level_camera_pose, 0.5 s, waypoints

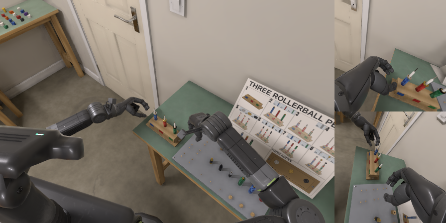R 76 737 449, -1 100 -1, -27 1 96, 27, tips 15 25 124, 24 68 125, 6 68 125, -10 40 66, -21 39 59. L -146 810 627, 81 56 -15, -18 1 -98, 30, tips 15 -24 124, 23 -69 125, 6 -69 125, -10 -40 66, -21 -39 60. Base. Camera 868, -4 79 61, 100 5 0
R519684362499600499473501596027t500500500i500500500m500500500r500500500l500500500 L463703407581556485482501402030t500500500i500500500m500500500r500500500l500500500 B500500500

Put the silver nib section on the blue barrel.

R529687353500600499466501594022t500501500m500499501r500499500 L466702401588545517518500402030l499500500
